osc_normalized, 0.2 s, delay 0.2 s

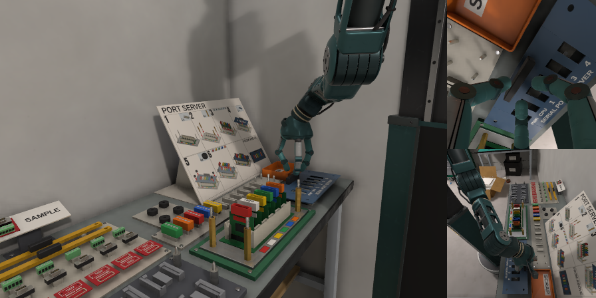R -96 -441 63, 1 0 -100, -54 84 -1, 32, tips 0 -25 153, 21 12 153, -21 12 153. Base. Camera 415 270 320, -35 -91 -22, -93 37 -3

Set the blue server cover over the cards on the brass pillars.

[0.002, -0.001, -0.082, 0.002, 0.006, -0.015, 0.56, 0.000, 0.000, 0.000, 0.000, 0.000, 0.000, 0.000, 0.000, 0.000, 0.000, 0.000, 0.000]
